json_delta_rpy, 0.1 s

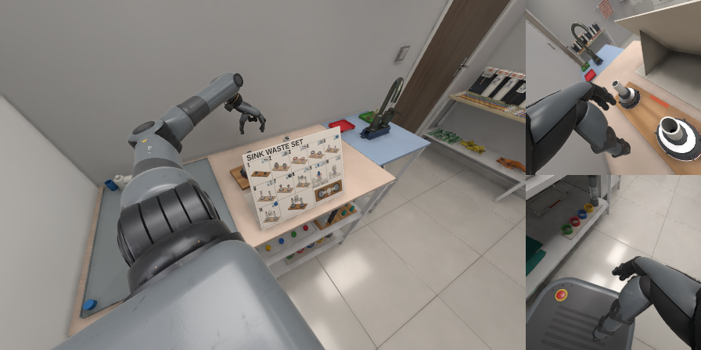R 190 -65 478, -37 37 -85, 90 -9 -43, 96, tips 17 -13 122, 29 106 123, 6 107 125, -18 107 121. L 475 671 1031, 1 1 -100, -95 32 -1, 75, tips 17 -1 123, 28 -92 125, 6 -93 125, -13 -41 66. Base. Head 54 46. Camera 97 66 1465, 41 56 -72, 81 -59 0

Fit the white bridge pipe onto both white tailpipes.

{"right": {"position": {"x": 0.3, "y": 1.0, "z": 0.1}}, "base": {"forward": 0.2, "left": 0.0, "turn_left": 3.3}}
